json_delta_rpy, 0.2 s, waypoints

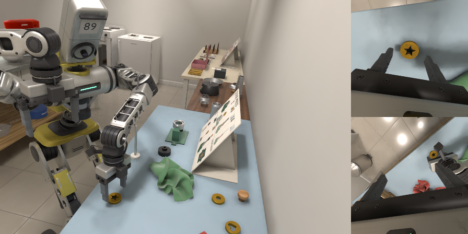R 375 -277 315, 0 0 -100, 0 100 0, 110. L 446 -140 43, 1 0 -100, -12 99 0, 72. Base. Camera 955 -539 633, -53 73 -43, 78 62 9

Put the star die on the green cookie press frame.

{"right": {"position": {"x": 0.2, "y": 0.0, "z": -0.3}}, "left": {"position": {"x": -0.2, "y": -0.9, "z": -17.0}}, "base": {"forward": -0.6, "left": 0.1, "turn_left": 0.0}}
